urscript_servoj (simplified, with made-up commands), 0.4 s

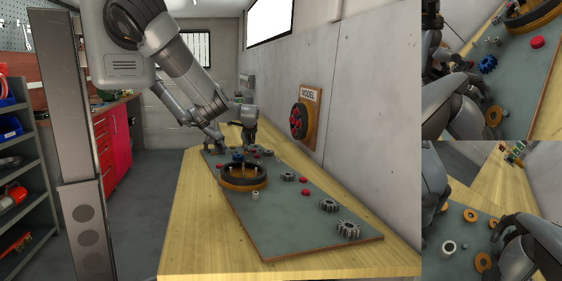R joints 40 1 -53 55 37 -42 -5, 584 126 885, -1 0 -100, 57 82 0, 28, tips 17 16 108, 27 77 109, 6 44 75, -13 40 67. L joints 28 66 -81 105 16 -17 42, 448 184 866, 0 0 -100, -71 71 0, 28, tips 17 -16 108, 27 -76 109, 6 -44 75, -13 -40 67. Torso joints 842. Base. Camera -20 -846 1278, 38 88 -29, 92 -40 -2
right: servoj([0.7059, 0.0093, -0.9212, 0.9575, 0.6430, -0.7376, -0.0936])
right: rq_move(180)
right: set_thumb([0.017, 0.016, 0.108])
right: set_index([0.027, 0.077, 0.109])
right: set_middle([0.006, 0.044, 0.075])
right: set_ring([-0.013, 0.040, 0.067])
left: servoj([0.4846, 1.1433, -1.4088, 1.8272, 0.2814, -0.2955, 0.7379])
left: rq_move(181)
left: set_thumb([0.017, -0.016, 0.108])
left: set_index([0.027, -0.076, 0.109])
left: set_middle([0.006, -0.044, 0.075])
left: set_ring([-0.013, -0.040, 0.067])
set_torso([0.842])
set_base([0.000, 0.000, 0.0000])

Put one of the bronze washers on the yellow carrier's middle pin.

right: servoj([0.7111, 0.0056, -0.9208, 0.9461, 0.6496, -0.7343, -0.0986])
right: set_thumb([0.017, 0.017, 0.108])
right: set_index([0.026, 0.077, 0.109])
left: servoj([0.4797, 1.1285, -1.4079, 1.8056, 0.2797, -0.2881, 0.7337])
left: rq_move(179)
left: set_index([0.026, -0.076, 0.109])
left: set_middle([0.006, -0.044, 0.074])
